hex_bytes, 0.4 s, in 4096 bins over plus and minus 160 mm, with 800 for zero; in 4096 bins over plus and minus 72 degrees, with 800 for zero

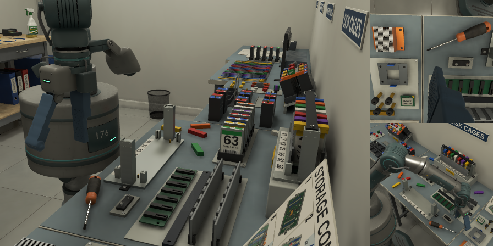R -207 274 666, 0 100 0, 54 0 84, 90. Base. Camera 1343, 1 34 94, 100 -2 0

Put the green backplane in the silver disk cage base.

7DF86881F7FC8037EC000800800800
